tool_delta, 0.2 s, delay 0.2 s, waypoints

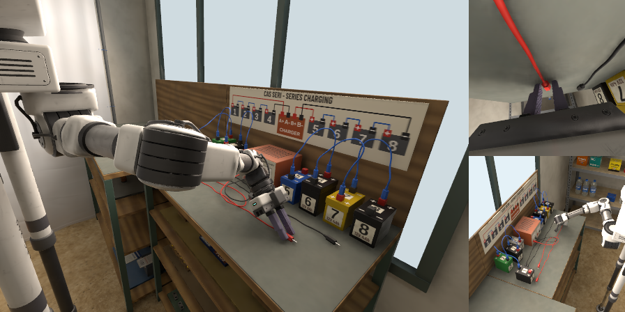R 159 394 494, 46 71 -54, 75 0 66, 21. Base. Camera 410, 1 33 94, 100 -4 0

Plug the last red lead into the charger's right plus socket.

R500500500500500500479 B501500500
